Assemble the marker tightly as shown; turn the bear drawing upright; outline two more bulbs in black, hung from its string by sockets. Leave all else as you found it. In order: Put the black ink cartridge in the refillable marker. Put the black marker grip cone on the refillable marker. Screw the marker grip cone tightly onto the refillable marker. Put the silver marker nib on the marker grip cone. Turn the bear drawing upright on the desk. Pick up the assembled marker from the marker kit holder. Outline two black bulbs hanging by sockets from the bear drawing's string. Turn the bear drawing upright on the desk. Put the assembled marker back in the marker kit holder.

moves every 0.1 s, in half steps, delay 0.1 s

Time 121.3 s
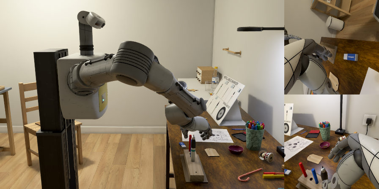C514 R554619531497576565599493514054t513515634i525585636m506585635r489586631e489533439 L563640612542587473553501585104t509510633i525388635m507388636r489387631e511561708

R492522484543512500500t500501500 L544524581532510544500e559486437
R491524486544514501500 L538524572528508539500
R493526487544516501500 L531522559524506534500
R490526490543516500500 L520524540519504525500
R489528491541518499500 L512526527513502515500
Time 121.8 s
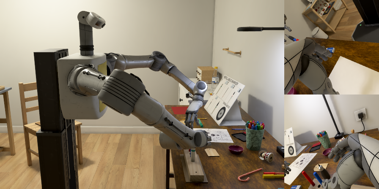C514 R553624527505547588600491499054t513516634i525586635m506586636r489586631e483551432 L572647632506600492559503580104t509510633i525388635m507388636r489387631e523559695

R488528493541520499500 L506534515
R488530493538524499500 L502536507
R488528496536524500500 L498536503503500500500
R488528499533522500500 L498530503
R487524500530522500500 L497522500
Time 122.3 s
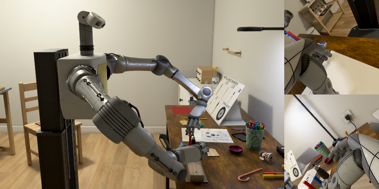C514 R551630525522516596598494479054t513516634i525586635m506586636r489586631e479570431 L573655636499600498560502580104t509510633i525388635m507388636r489387631e526565689

R490522500526520499500 L498516499
R490518500518518499500 L497512500
R493514500514514498500 L499510502
R494506501508508499500 L499508502
hold
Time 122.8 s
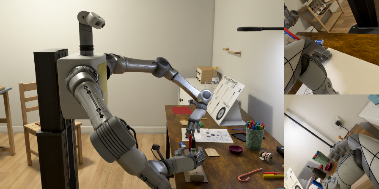C514 R550635524537497593593499463054t513516634i525586635m506586636r489586631e476584433 L573659636499600498560502580104t509510633i525388635m507387635r489387631e527568688

hold
R500500503
hold
Lm499500500
R500500503 Lt500499500
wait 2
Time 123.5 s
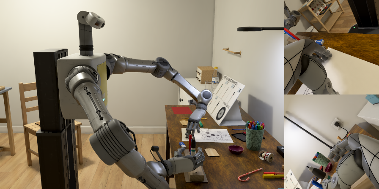C514 R550635524538495592592500462054t513516634i525586635m506586636r489586631e476585433 L573659636499600498560502580104t509510633i525388635m507387635r489387631e527568688

Lm499500501
hold
L497508500
L497510500
L497512500
Lt500498500
L492514501503502500500m499500501
L482514501503508500500t500497500
L467514500503514500500t501496501
